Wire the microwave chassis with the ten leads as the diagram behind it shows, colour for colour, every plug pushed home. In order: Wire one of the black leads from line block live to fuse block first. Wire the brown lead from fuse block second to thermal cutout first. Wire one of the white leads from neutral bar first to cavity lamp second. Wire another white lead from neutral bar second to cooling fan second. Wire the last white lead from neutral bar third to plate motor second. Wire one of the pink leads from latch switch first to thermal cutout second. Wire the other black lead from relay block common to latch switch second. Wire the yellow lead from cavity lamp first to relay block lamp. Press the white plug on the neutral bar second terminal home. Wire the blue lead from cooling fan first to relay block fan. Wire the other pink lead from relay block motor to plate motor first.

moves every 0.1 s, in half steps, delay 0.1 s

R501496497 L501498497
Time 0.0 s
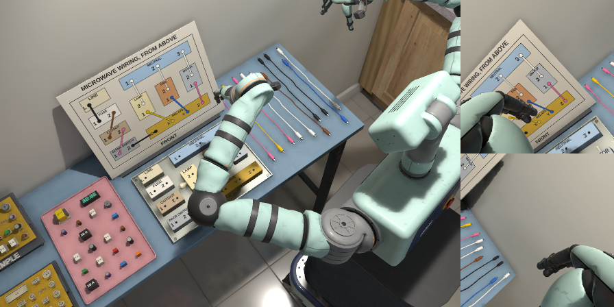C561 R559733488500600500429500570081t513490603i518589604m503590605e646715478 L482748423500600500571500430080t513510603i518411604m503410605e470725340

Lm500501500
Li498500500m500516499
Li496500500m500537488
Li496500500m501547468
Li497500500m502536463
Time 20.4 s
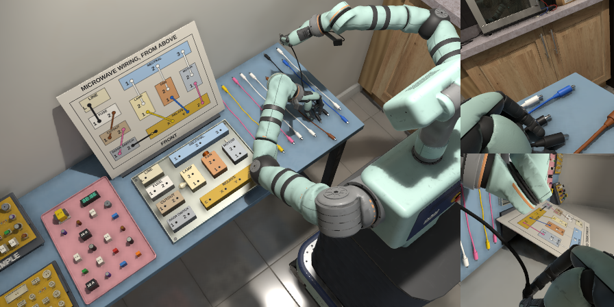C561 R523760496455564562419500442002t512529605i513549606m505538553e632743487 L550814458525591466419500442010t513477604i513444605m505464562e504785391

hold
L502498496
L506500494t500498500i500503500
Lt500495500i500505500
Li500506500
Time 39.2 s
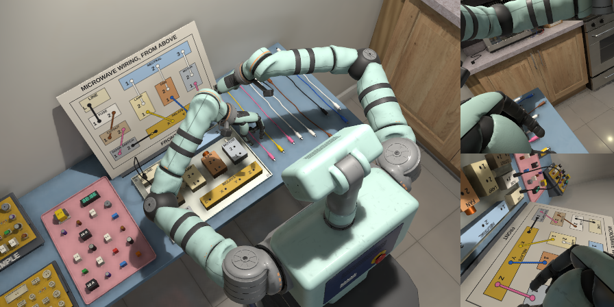C561 R478765455483584552407504464012t513522604i513556605m506537562e575738448 L501767411524591465418500442011t512477605i512444606m506464562e435760355

B500434499
B500436499
B500439500
B500445500
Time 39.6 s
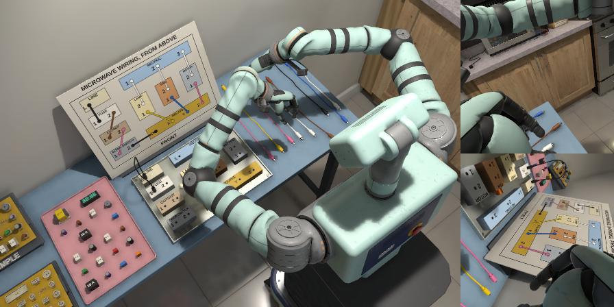C561 R502765472483584552407503464012t513522604i513556605m506537562e599738465 L525767427524591465418500442011t512477605i512444606m506464562e459759372

B500450499
B499456500
B499463500
B500471500
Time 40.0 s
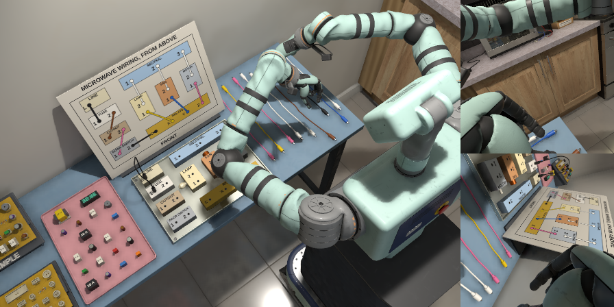C561 R522765485483584552407503464012t513522604i513556605m506537562e621738480 L545767441524591465418500442011t512477605i512444606m506464562e481760387

B500478500
B500486500
hold
hold
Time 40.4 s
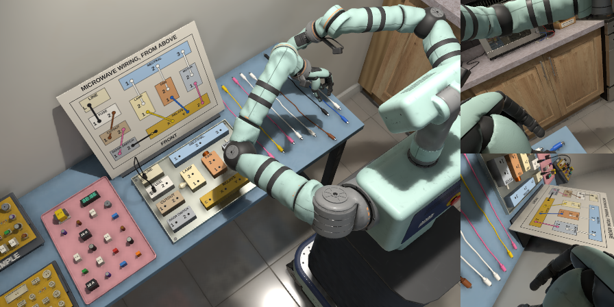C561 R527765489483584552407503464012t513522604i513556605m506537562e626738484 L550767445524591465418500442011t512477605i512444606m506464562e486760390

hold
hold
hold
hold
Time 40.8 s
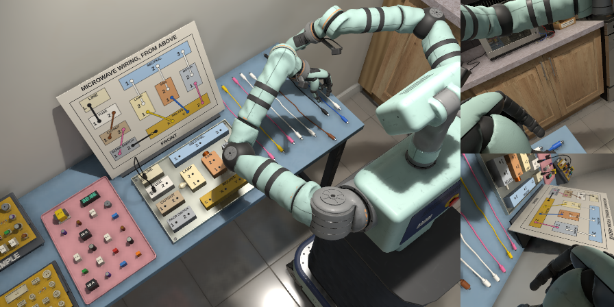C561 R526765489483584552407504464012t513522604i513556605m506537562e627738484 L549767444525591466418500442011t512477605i512444606m506464562e486760391

hold
hold
hold
R490540503507492505500 L508538493500496500500
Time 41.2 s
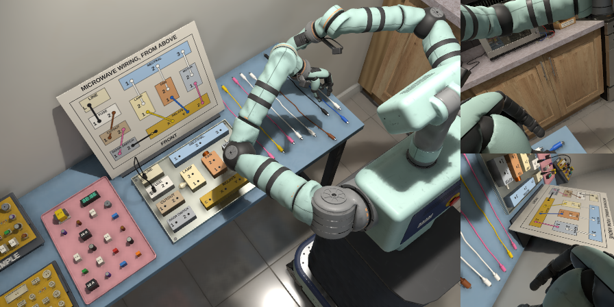C561 R527765489483584552407504464012t513522604i513556605m506537562e627738484 L550767444524591465418500442011t512477605i512444606m506464562e486760391

R480586509515486510500 L517578490500490500500
R476602514516484512500 L522590490500490500500
R475600512516482512500 L522590490500490500500
R476596511516482512500 L522588490500490500500e521574472
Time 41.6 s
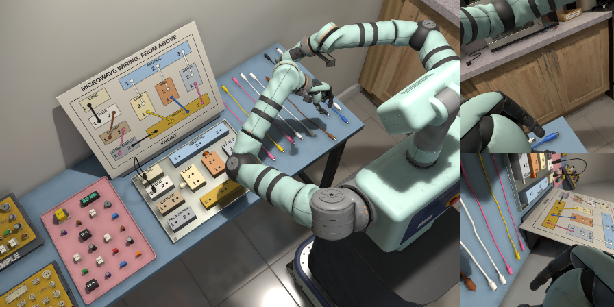C561 R522783492472577557411501455012t513522604i513556605m506537562e626750483 L553784443527590467422500437011t512477605i512444606m506464562e487770387

R478594510516482512500 L519586489502490499500
R480588509516484512500 L518580487503492501500
R480578509512488509500 L516572488501492502500
R483566510508490507500 L514562492500494500500
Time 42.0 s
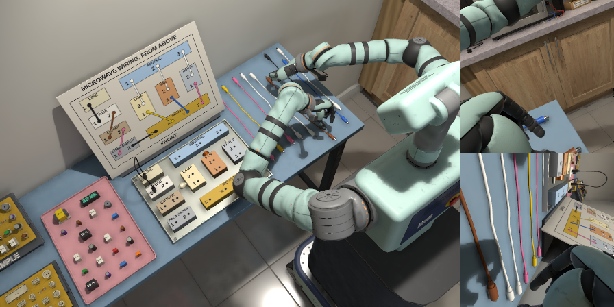C561 R516803495459568561417500444012t513522604i513556605m506537562e625765480 L557803441529591469427500432011t512477605i512444606m506464562e492785380

R487556510508492507500 L511554491500496500500
R490542510 L509544492
R493528508 L508530493e516524488
R498512504 L503514494
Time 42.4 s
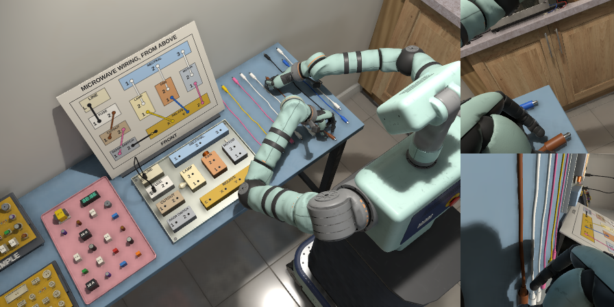C561 R513815498454564562420500441012t513522604i513556605m506537562e622771477 L560814439530590470428500430011t512477605i512444606m506464562e495792376

L501502497
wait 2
R502500499 Lt500501499i500500499
R504500500t500502500i500497500
Rt500504500i500495500
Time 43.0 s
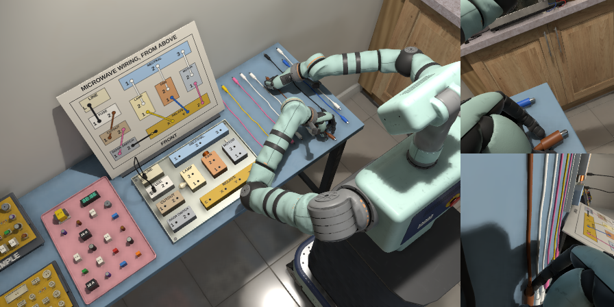C561 R513816498454564562420500441011t512522604i513556605m506537562e621772477 L560816439529591470428500430010t513477605i513444606m506464562e496794375

Rt501504500i501494500
Rt501504500i501493499 Lt500496499i501504499
Rt500504500i501492499 Lt501488497i502512497m500500498
Ri501492499 Lt501480494i503519494m500500497
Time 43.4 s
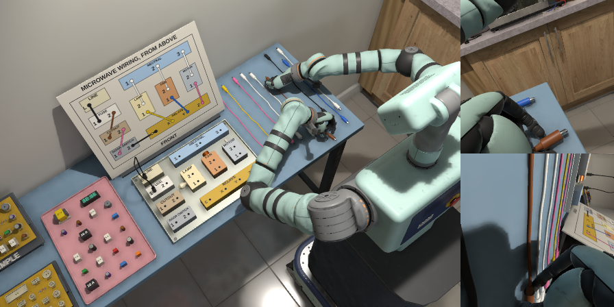C561 R513816498454564562420500441007t512526604i512554606m506537562e622772477 L560816439529591470428500430010t513477604i513445605m506464562e497794375

Rt500504500 Lt502481493i503517493
Rt500504500i501492499 Lt500490497i501509497m500500497
Rt501503499i501494498 Lt500499500i500501500m500500497
Rt501508497i502488496m500500498 Lt500503501i498497501
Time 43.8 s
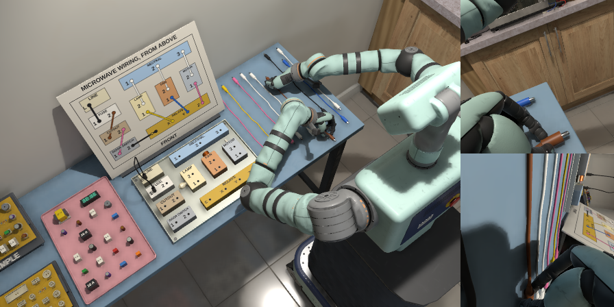C561 R513816498454564562420499441002t512529605i513551606m506537562e622772477 L560816439530591470428500430000t513470602i515452603m506464559e497794375

R502500499t502513495i503483493m500500497 Lt500503501i499497501m500500497
Rt502514495i503483493 Lt500503501i499497501m500499499
Rt502514495i503482493m500500497 Lt500501501i500499501m500500501
Lt500503501i500497501m500500503
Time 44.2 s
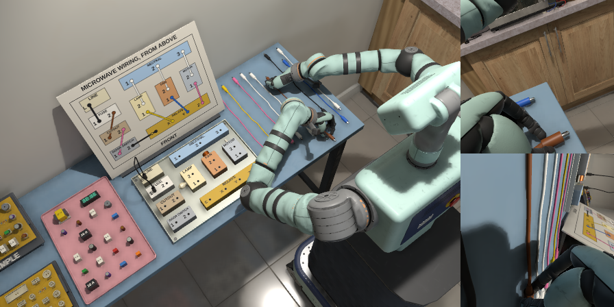C561 R513816498454564562420499441000t513530604i513549606m506537560e622772477 L560816439530591470428500430004t513473603i513449605m506463556e496794375

Rm500500497 Li500497500m500500503
Lt499503500m500500503
hold
Ri503483493m500500498 Lt499504500i499498500m500501503
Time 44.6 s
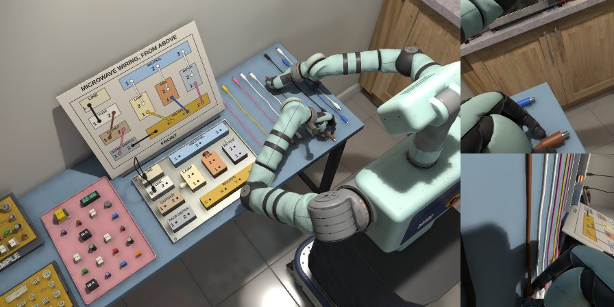C561 R513816498454564562420500441000t513530604i513549606m506537557e622772477 L560816439530591470428500430007t513474604i513446605m506463559e496794375

R497492506 Lt499504501m499500502
R490480515 L500498500t499504501
R490458510500498500500t501513496i502486495m500500498 L497496502500502500500m500499501
R497440499t501508498i502491497 L494494506500504500500
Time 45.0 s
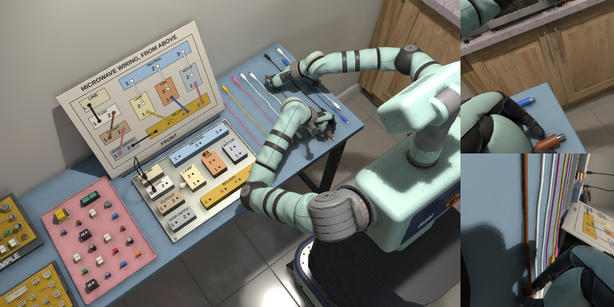C561 R512814500454564562419500441000t513530604i513549606m506537555e620770477 L560816439530591470428500430010t513477604i513444605m505464562e496794375

R504430491500496500500t500506498i501492498m500501498 L494494506500506500500t499502500
R508422486t501507498 L494492506500506500500t499500500
R516416479500498500500t501508497i501491497 L495492507501504502500t500499500
R521412472500498500500t501510497i502490496 L496494505500504500500
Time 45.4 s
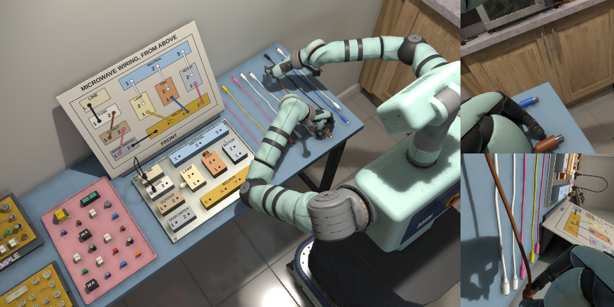C561 R512800499453564561421500439002t512529604i513549606m506538553e622761481 L558815441528590468426500433013t512479605i512444605m506463562e496792377

R525410467500498500500t501511496i502488495 L498496504502504499500
R528410464499498498500t501513496i502487495 L498496501
R530414460t502515495i503486495
R534418455t502516494i503485494
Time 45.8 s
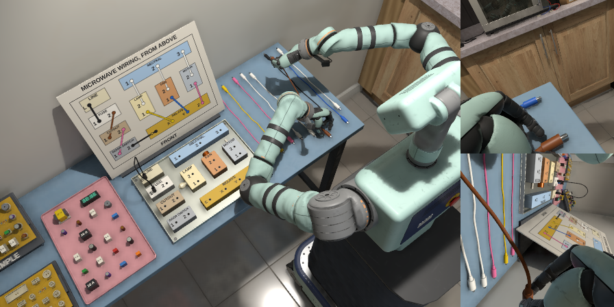C561 R517781493452564560422500438001t512529604i513548605m506538553e628751484 L557814442528591468424500435012t512478605i512444605m506463562e496792378

R536424454
R536432454i501484493
R530448460
R525466467
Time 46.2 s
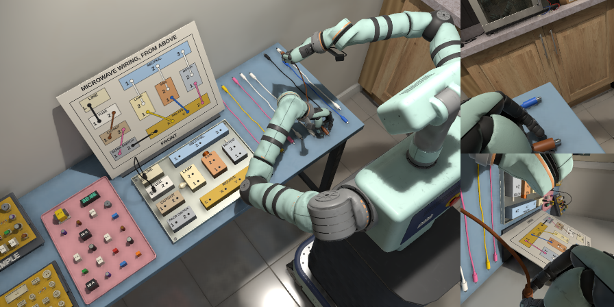C561 R525764483452564560422500438001t512530604i515549606m506538553e634741485 L557814442528591468424500435012t512478605i512444605m506463562e496792378

R513482479
R504492491t502512496i502487495
Rt502508498i501491497
Rt502507498i501493498
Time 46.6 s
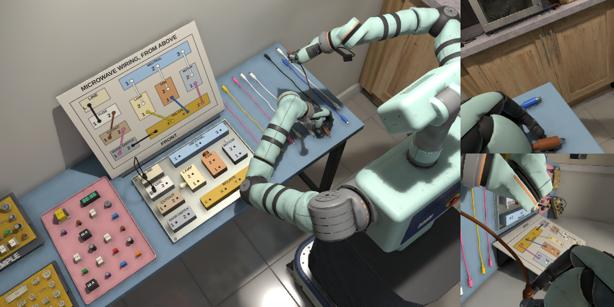C561 R528760479452564560422500438001t512530604i513548606m506538553e636738485 L557814442528591468424500435012t512478605i512444605m506463562e496792378

Lt500497500i500501501
Rm500500501 Lt500494500i500504501
Li500505500
Lt500494500i501508500
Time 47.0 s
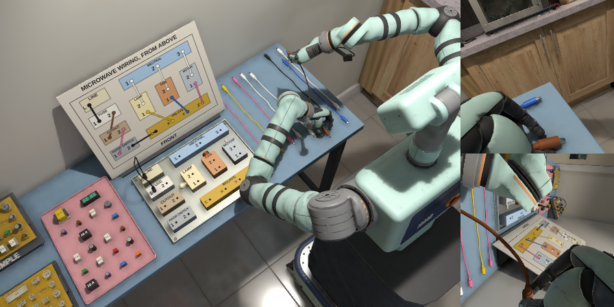C561 R528760479452564560422500438002t513529604i513549606m506538553e636738485 L557814442528591468424500435009t512476605i512444606m506463562e496792378

Lt500495500i501507500
Lt500495500i501507500
Lt501496498i501505498
Lt501492497i501508496m500500498
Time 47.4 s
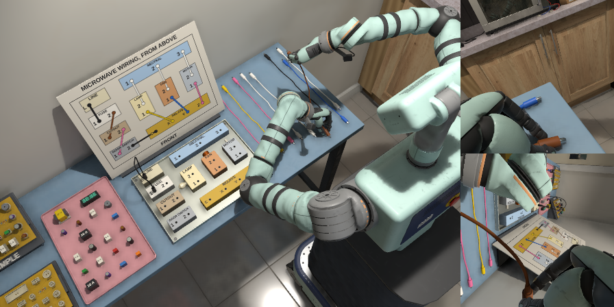C561 R528760479452564560422500438002t513529604i513549606m506538554e636738485 L557814442528591468424500435002t512472605i513450607m506463562e496792378

Lt501488496i502512495m500500497
Lt501488496
Li502511496m500500497
hold
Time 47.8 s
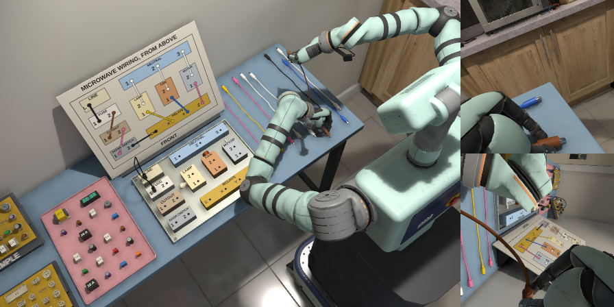C561 R528760479452564560422500438002t513529604i513549606m506538554e636738485 L557814442528591468424500435001t512471605i513452606m506463560e496792378

Lm500500497
hold
hold
R505498493497502499500 L495480503501500502500m500500498
R507500487493504499500 L491462508503498505500
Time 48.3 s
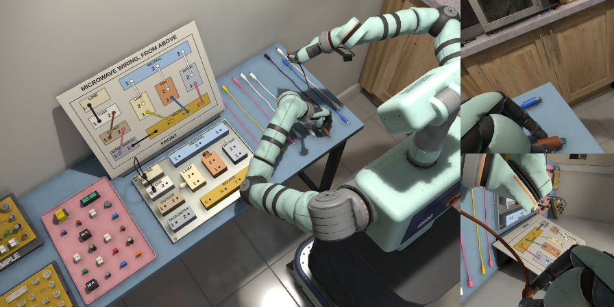C561 R528760479452564560422500438002t513529604i513549606m506538554e636738485 L557814442528591468424500435001t512471604i513451606m506463557e496792378

R501502490486506499500 L484462509506494510500
R497506495477510497500 L479470507511492515500m500500498
R494508497472514495500 L478474506513492515500
R493508499469514494500 L478476506512492516500
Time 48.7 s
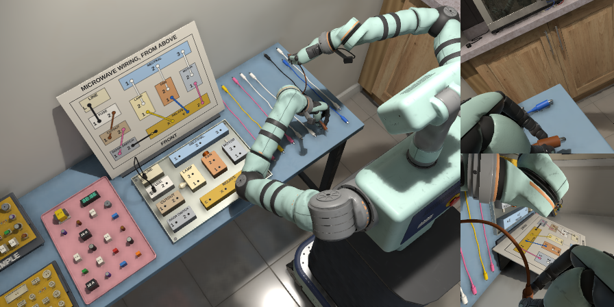C561 R528762477456572554419494442002t513529604i513549606m506538554e636738485 L554807444522594474427498432001t512471604i514451606m506463555e493786380

R493510499469514494500 L478476506513490518500
R493510499469516494500 L476478507514490520500
R492510502468516495500 L476480507514492520500
R492512502468516495500 L478478506515490519500e493490499
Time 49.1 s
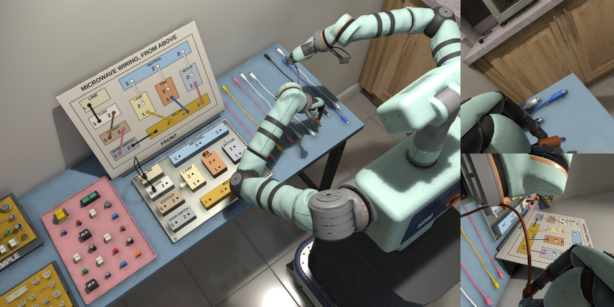C561 R527765477465585540412485454002t513529604i513549606m506538554e633739485 L548803447510598485432496427001t512471604i514451606m506463554e489782380

R492512502468516495500 L478478506514490517500
R492510502469514494500 L476480507513490518500
R492510502469514494500t499507498 L476480507514490520500
R492512502468516495500 L478478506514490520500
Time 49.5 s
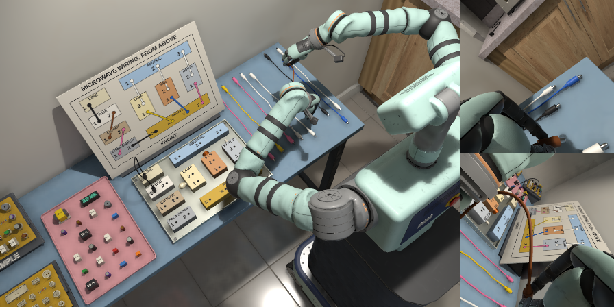C561 R525768478472594521407479470002t513529604i513549606m506538554e630740484 L542799449497600495439495421001t512471604i514452605m506463554e487779379

R492512502468516495500 L478478506514490520500
R493512504469516497500 L477480508514490520500
R495512503470516496500 L477480508515490519500
R494512501469516494500 L478480506515490519500
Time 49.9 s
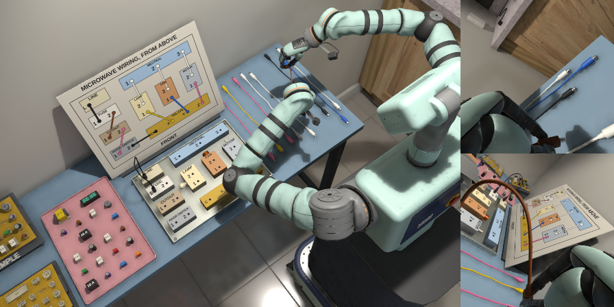C561 R523772478477597500404477487002t512529604i513549606m506538554e628742484 L536795451482598505446495416001t512471604i514452605m506463554e485776380

R492514502468516495500 L478480506514490520500
R493514504468516495500 L476480507514490520500
R493512504468514495500t501507498 L479480507514492520500e501500502
R494514501468514495500 L479480507514490520500
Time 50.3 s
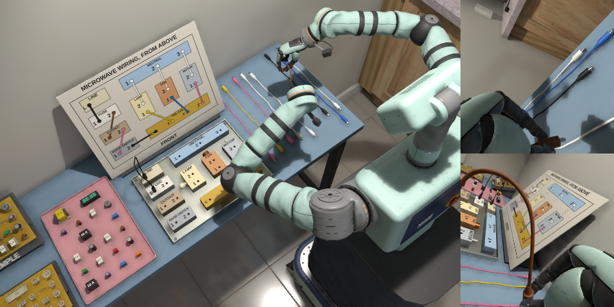C561 R521775478480595478402480504002t512529604i513549606m506538554e626745484 L530791454467593514453497412001t512471604i514452605m506463554e483773380

R494514501469516494500 L476480507514490520500
R494514501469516494500 L476480507515490519500
R494514501469516494500 L479480507515490519500t502489496m500499499
R495514503468516495500 L477482508514490520500
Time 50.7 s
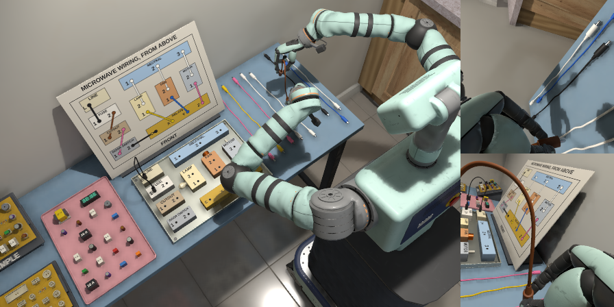C561 R520779479480588457403487520002t512529604i513549606m506538554e624749483 L525787456453586521460500408001t512471604i514452605m506463554e484772380

R495514503468516495500 L477482508513490518500
R495514503472514495500 L478482506513490518500
R496508500483508498500 L488488502509494511500
hold
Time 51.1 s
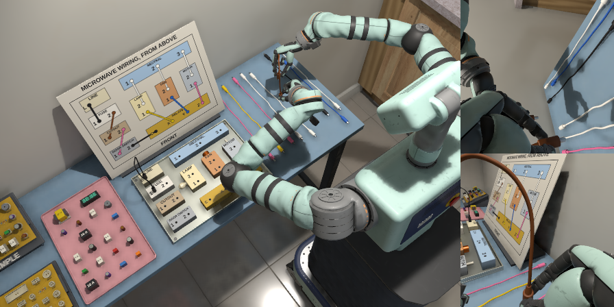C561 R518782479477576439406498533002t512529604i513549606m506538554e622753482 L519783458439576525467505406001t513471604i514452605m506462553e484772381

R501496497500502500500
hold
hold
Rt502508498
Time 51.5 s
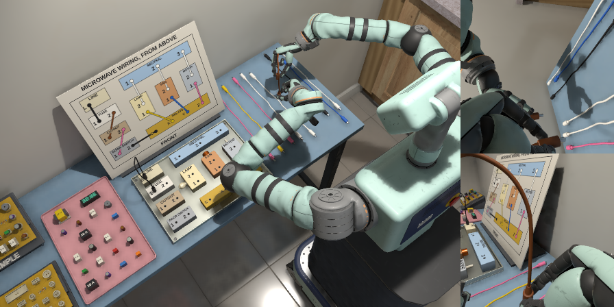C561 R518783479476574438406499534002t512529604i513549606m506538554e622754482 L518783458438574525468505406001t513471604i514452605m506462553e484772381

hold
L501496497 B500502500
B499508500
R500496496 B498516500
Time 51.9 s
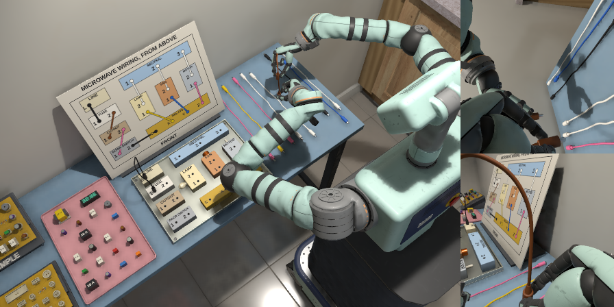C561 R518783479476574438406499534002t513529604i513549606m506538554e622754482 L518783458438574525468505406001t513471604i514452605m506462553e483772381

B497524500
B497532500
B496540501
B495547501
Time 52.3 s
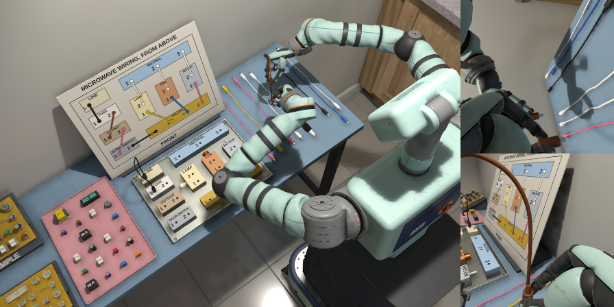C561 R510782472476574438406498534002t513529604i513549606m506538554e614754475 L511783452438574525468505406001t513471604i514452605m506462553e475772373

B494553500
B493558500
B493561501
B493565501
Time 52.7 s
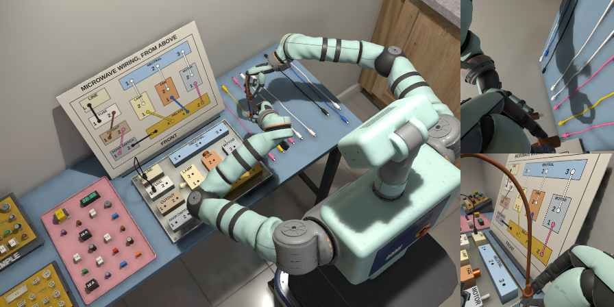C561 R492783457476574438406499534002t513529604i513549606m506538554e597754460 L493783436438574525468505405001t513471604i514452605m506462553e458772358

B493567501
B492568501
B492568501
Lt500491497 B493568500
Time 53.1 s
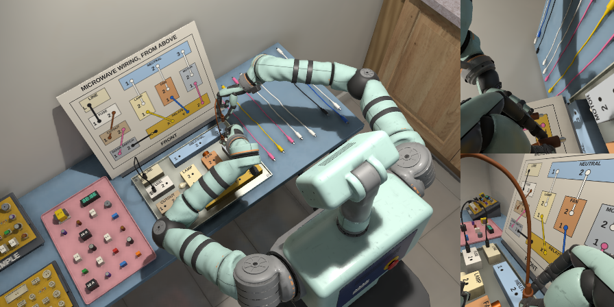C561 R469783437476574438406499534002t513529604i513549606m506538554e574754440 L470783416438575525468505405000t513468604i514454605m506462553e436772338

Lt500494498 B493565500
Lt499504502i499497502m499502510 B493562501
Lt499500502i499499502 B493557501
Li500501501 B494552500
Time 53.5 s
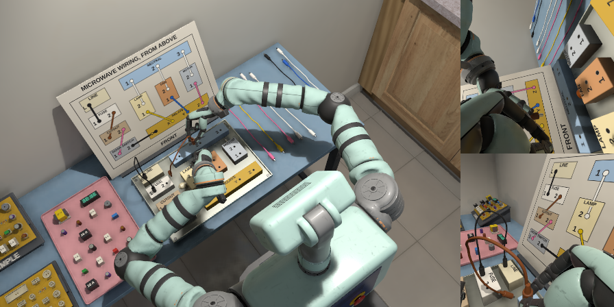C561 R447783417477575438406499534002t513529604i513549606m506538554e552754421 L448783396438575525468506405000t513466603i514456604m506463554e414772319

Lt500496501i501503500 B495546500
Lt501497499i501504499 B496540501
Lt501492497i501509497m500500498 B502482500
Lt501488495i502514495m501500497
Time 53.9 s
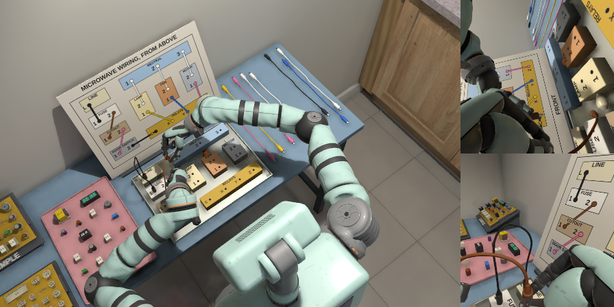C561 R431782403477575438406499534002t513529604i513549606m506538554e536754407 L432783382438575525468506405000t513466605i514456606m505464562e398772305

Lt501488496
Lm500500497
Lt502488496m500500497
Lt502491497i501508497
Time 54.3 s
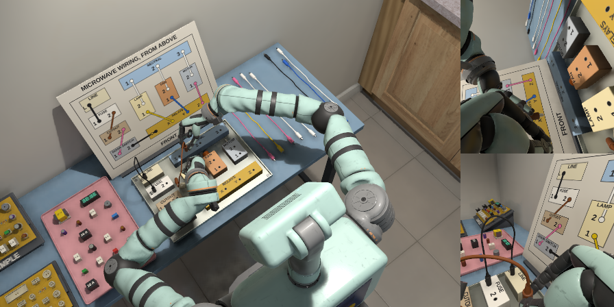C561 R444783414475573436406497534002t513529604i513549606m506538554e544754413 L445782393437573524468503405000t512465605i515458605m506464559e406772312

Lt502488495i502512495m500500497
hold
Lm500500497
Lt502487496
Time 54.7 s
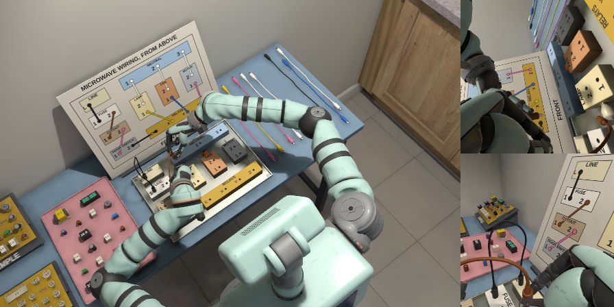C561 R436782408477575438406499534002t513529604i513549606m506538554e542754413 L437783387439575525468506405000t512466605i514459605m505464556e404772310

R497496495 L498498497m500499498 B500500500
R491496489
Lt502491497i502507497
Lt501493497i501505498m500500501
